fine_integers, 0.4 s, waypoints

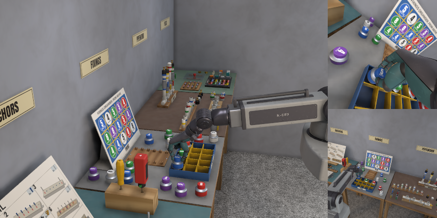R 657 52 881, 0 -1 -100, 97 -23 0, 25, tips 15 26 122, 23 66 123, 6 66 122, -8 29 64, -17 31 56. Base. Camera 428 1379 1639, 20 -91 -36, -98 -21 -1
65685,5218,88106,24568,19540,-94,2474,1500,2636,12167,2349,6645,12275,567,6575,12246,-784,2898,6444,-1659,3140,5637,0,0,0

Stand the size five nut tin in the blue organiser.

65604,5267,85661,24561,19540,-93,974,1682,4124,11688,2241,5840,12103,630,6033,12068,-810,2930,6285,-1598,3147,5738,14,-44,5
